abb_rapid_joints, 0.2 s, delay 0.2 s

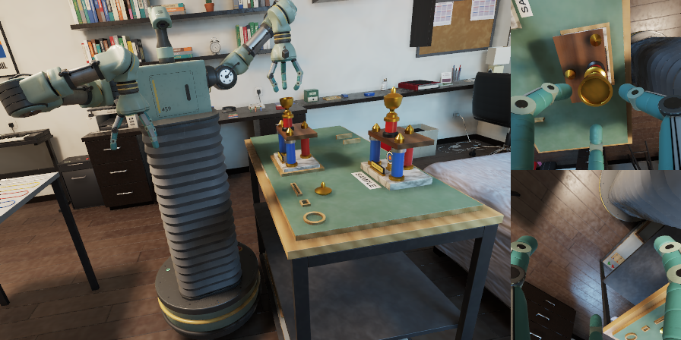R joints 96 38 -74 130 -119 127 139, 354 -147 233, 0 0 -100, 0 100 0, 142, tips 0 -82 147, 71 41 147, -71 41 147. L joints 6 127 6 124 -81 96 -78, 299 385 327, 0 0 -100, 17 -99 0, 64, tips 0 39 147, 34 -21 147, -35 -20 147. Torso joints 385. Base. Camera 1349 -89 463, -89 27 -37, 33 94 -10
T_ROB_R: MoveAbsJ [95.5,38.2,-74.2,130.4,-119.0,126.9,139.4], vmax, fine, tool0;
T_ROB_R: g_MoveTo 142.1;
T_ROB_R: Set_thumb [0.0,-81.8,146.7];
T_ROB_R: Set_index [70.7,40.8,146.7];
T_ROB_R: Set_middle [-70.7,40.8,146.7];
T_ROB_L: MoveAbsJ [6.4,127.2,6.4,124.2,-80.8,95.5,-78.4], vmax, fine, tool0;
T_ROB_L: g_MoveTo 63.6;
T_ROB_L: Set_thumb [0.0,39.4,146.7];
T_ROB_L: Set_index [34.5,-20.6,146.9];
T_ROB_L: Set_middle [-34.7,-19.5,147.0];
Set_torso [385.2];
Set_base [0.0,0.0,0.0];

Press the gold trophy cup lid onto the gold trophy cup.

T_ROB_L: MoveAbsJ [6.6,127.9,6.8,123.3,-80.1,96.5,-79.5], vmax, fine, tool0;
T_ROB_L: Set_index [34.6,-20.8,146.9];
T_ROB_L: Set_middle [-34.8,-19.5,146.9];
Set_base [0.2,-0.1,0.0];
